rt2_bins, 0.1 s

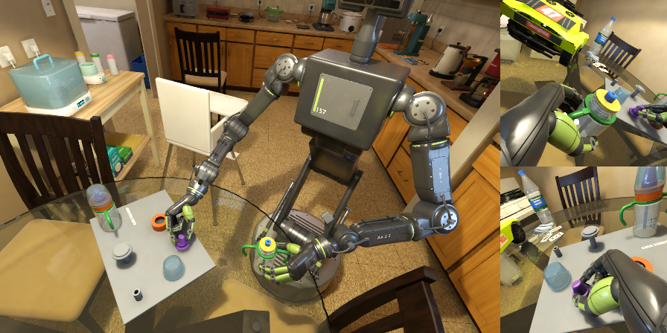R 613 -199 46, 49 63 -61, 79 -62 -1, 9, tips 15 28 124, 16 61 125, 6 44 71, -10 40 63, -21 40 56. L 504 45 59, 24 -88 -42, -97 -26 -1, 53, tips 16 -13 124, 21 -81 126, 5 -81 126, -12 -78 122, -28 -76 109. Base. Camera 855 182 693, -65 -42 -64, -60 80 8

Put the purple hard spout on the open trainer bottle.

0 124 135 141 128 128 134 255 128 129 128 128 128 128 128 128 128 128 128 128 128 129 128 128 128 128 128 128 128 154 128 128 128 128 128 128 128 128 128 128 128 128 128 128 128 128 128 128
